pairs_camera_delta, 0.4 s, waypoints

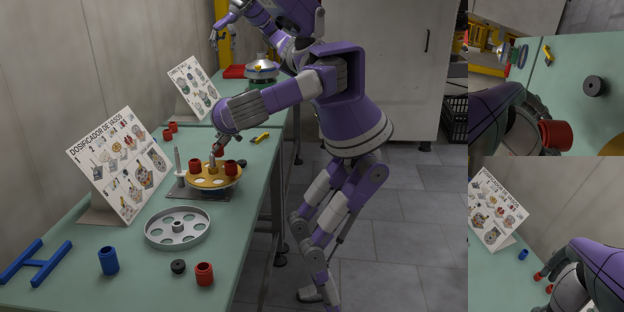R -40 -449 1612, 7 90 43, -99 12 -8, 46, tips 15 16 124, 23 77 126, 7 77 125, -10 41 66. L -60 -34 1511, -44 68 59, -43 41 -80, 38, tips 15 -19 124, 23 -73 125, 6 -72 125, -10 -40 59. Base. Camera 713, -8 -90 -43

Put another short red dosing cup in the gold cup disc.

R: position x=+0 y=+0 z=+0 grip=-1 thumb thumb_x=+0 thumb_y=+0 thumb_z=+0 index index_x=+0 index_y=+0 index_z=+0 middle middle_x=+0 middle_y=+0 middle_z=+0 ring ring_x=+0 ring_y=+0 ring_z=+0 | L: position x=+18 y=-26 z=-94 rotation rx=+0.9 ry=+6.9 rz=+3.1 grip=-15 thumb thumb_x=+1 thumb_y=-12 thumb_z=-2 index index_x=-1 index_y=+7 index_z=-1 middle middle_x=+0 middle_y=+5 middle_z=-1 ring ring_x=+0 ring_y=-1 ring_z=-2 | base forward=+0 left=+0 turn_left=+0.0
